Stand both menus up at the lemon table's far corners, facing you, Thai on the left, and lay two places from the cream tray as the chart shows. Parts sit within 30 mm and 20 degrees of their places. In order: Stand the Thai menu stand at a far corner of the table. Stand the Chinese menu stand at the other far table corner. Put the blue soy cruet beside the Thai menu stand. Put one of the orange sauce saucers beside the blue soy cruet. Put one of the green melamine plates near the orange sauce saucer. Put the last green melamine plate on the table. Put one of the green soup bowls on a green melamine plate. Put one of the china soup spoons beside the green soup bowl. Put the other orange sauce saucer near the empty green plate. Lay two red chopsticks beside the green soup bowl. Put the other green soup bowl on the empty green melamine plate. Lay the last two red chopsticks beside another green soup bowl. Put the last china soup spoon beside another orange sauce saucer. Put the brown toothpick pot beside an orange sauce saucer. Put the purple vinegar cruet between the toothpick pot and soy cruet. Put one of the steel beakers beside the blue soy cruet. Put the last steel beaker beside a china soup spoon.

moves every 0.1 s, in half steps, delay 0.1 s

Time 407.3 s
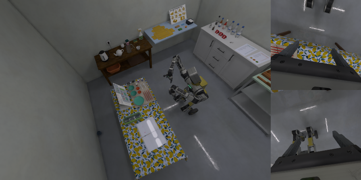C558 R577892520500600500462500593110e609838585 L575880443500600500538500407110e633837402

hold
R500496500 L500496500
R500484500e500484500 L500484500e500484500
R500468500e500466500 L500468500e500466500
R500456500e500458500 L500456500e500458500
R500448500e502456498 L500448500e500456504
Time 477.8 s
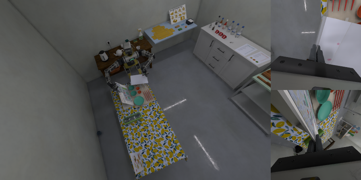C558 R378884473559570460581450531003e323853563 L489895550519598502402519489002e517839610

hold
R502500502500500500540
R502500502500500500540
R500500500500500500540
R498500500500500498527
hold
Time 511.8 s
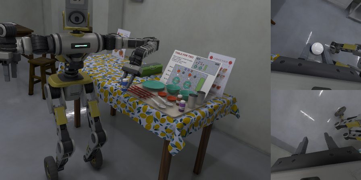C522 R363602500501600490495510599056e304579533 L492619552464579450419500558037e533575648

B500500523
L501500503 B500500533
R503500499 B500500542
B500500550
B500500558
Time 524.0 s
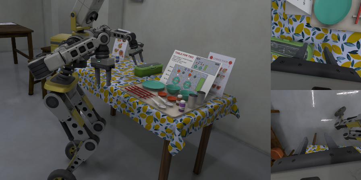C522 R469602508508600495419510558056e406578482 L517626698538592496423530444056e436576740

L552494388513550495500e607516460
L552492388512550493500e602512451
L550496389511550494500e593512446
L552492388511550492500
L552494388511552492500
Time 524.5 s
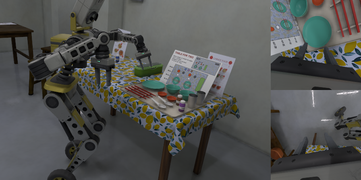C522 R469602508508600495419510558056e406579482 L531625666539592489408538491056e465581728

L552496388510552489500
L552498388508550488500
L547518394505546489500
L541542407503540488500
L530564437502528492500
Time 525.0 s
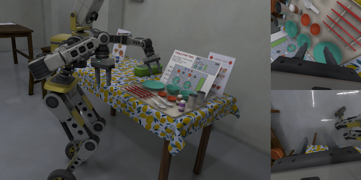C522 R469602508508600495419510558056e406579482 L545625635539590478419544538056e485583707

L516578470500514496500
L506574492
L500562500
L499536502500500500500
L499514502
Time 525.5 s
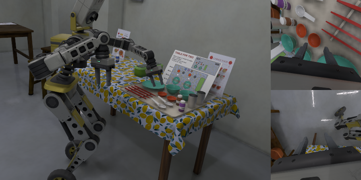C522 R469602508508600495419510558056e406579482 L550643626539588474426547549056e488592700

L499502502
hold
L499500502500500500470
L500514500
L502532501
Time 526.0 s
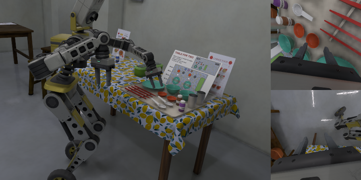C522 R469602508508600495419509558056e406579482 L550645626539588474427547549041e488593700

L504540500
L508538497
L507532494
L507524494500498500500
L505514498
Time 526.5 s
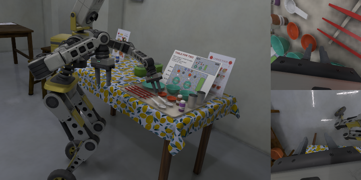C522 R469602508508600495419509558056e406579482 L551656625539588474426547549026e488597697

hold
hold
hold
hold
L500500500500500500474
hold
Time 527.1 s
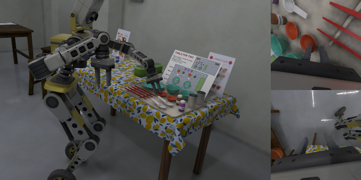C522 R469602508508600495419509558056e406579482 L552656625539588474426547549023e488598697

hold
L500502500500500500500
L500492500
L499468497
L501438498500502500500
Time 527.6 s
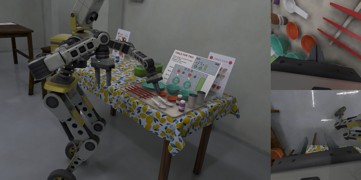C522 R469602508508600495419509558056e406579482 L551655625539588474426547549003e488597697

L500412500
L495396511500496500500e502450519
L482402538500488500500e491446538
L472422569500482500500e472462560
L463454593500474500500e454480576
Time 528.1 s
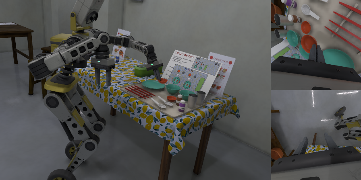C522 R469602508508600495419509558056e406578482 L549630631541588476424548545003e488586703

L456482608500468500500e443484579
L453496615499468502500e432490579
L450500616499468502500
L450504616499466502500
L453504615502466501500
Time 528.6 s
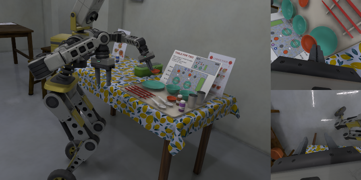C522 R469602508508600495419509558056e406579482 L536626661546588488415548520003e471582724

L453504615502468501500
L451502614500468500500
L451502614499466502500
L451502614499466502500
L451500614500468500500
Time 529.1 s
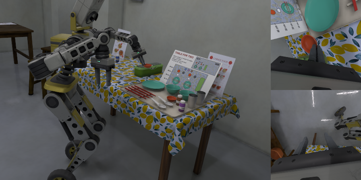C522 R469602508508600495419509558056e406579482 L523626693547588503412547492003e446579738

L449500613502468501500
L449500613502468501500
L449502613500468500500e418484501
L448502612500468500500
L442502610500466500500
